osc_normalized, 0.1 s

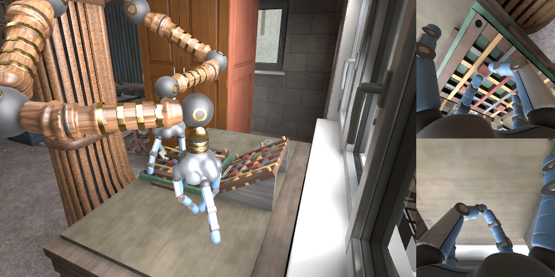R 628 -364 88, 0 0 -100, 77 64 0, 0, tips 0 -9 178, 131 0 169, 0 8 178, -131 0 169. L 409 -109 84, -1 1 -100, -98 22 1, 24, tips 0 22 178, 116 0 177, 1 -21 178, -116 0 177. Base. Camera 845 -893 531, -31 87 -38, 94 33 -1

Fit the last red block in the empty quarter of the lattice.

[0.000, 0.000, 0.000, 0.000, 0.000, 0.000, 1.00, 0.000, 0.000, 0.000, 0.000, 0.000, 0.000, 0.000, 0.000, 0.000, 0.000, 0.000, 0.000, -0.002, -0.002, 0.003, 0.000, 0.000, 0.000, 0.73, 0.000, 0.006, 0.006, 0.062, 0.000, -0.038, 0.000, 0.000, 0.000, -0.062, 0.000, -0.037, 0.000, 0.000, 0.000]
